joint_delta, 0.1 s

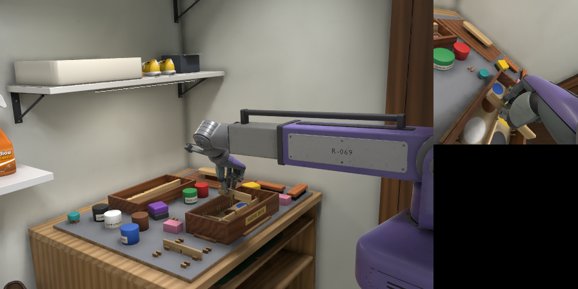R joints -10 88 132 -37 -87 89, 692 0 112, 0 0 -100, 21 -98 0, 1, tips 15 41 121, 23 59 122, 6 56 123, -8 29 65, -16 31 56. Torso joints 694. Base. Camera -205 810 535, 74 -63 -22, -66 -75 -3

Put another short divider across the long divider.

R496496492489526475499t499514494i499494498m500490495r500500499l500500501 B500500500
